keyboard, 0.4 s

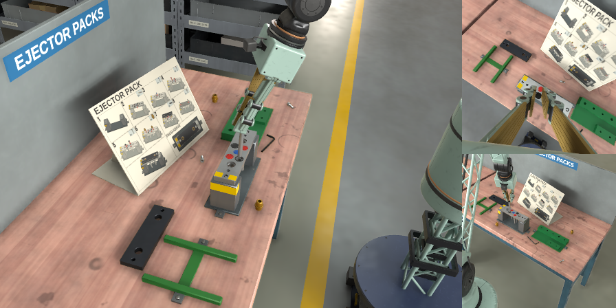R 63 585 862, -33 94 -4, -12 0 99, 16. Camera 821, 4 63 78, 100 -6 0

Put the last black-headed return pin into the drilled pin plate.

> a1 f32 x15
